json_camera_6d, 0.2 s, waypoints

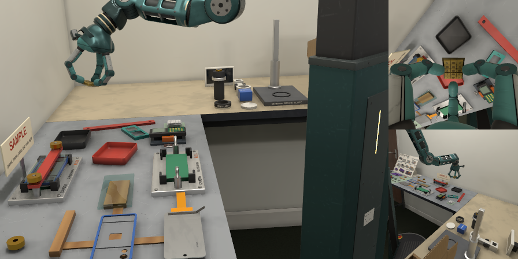R -283 -122 1207, -20 95 24, 89 7 45, 34, tips 0 -26 136, 23 13 136, -19 11 134. Base. Camera 441, -4 -94 -33
{"arm": {"position": [-0.283, -0.122, 1.207], "rotation": [-0.413, -0.299, 0.860, 0.890, 0.070, 0.451], "gripper": 0.034, "thumb": [0.000, -0.026, 0.136], "index": [0.023, 0.013, 0.136], "middle": [-0.019, 0.011, 0.134]}, "base": [0.000, 0.000, 0.000]}

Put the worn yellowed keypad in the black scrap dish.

{"arm": {"position": [-0.321, -0.121, 1.206], "rotation": [-0.314, -0.212, 0.925, 0.938, 0.082, 0.338], "gripper": 0.019, "thumb": [0.000, -0.024, 0.135], "index": [0.018, 0.010, 0.134], "middle": [-0.020, 0.011, 0.134]}, "base": [0.000, 0.000, 0.000]}
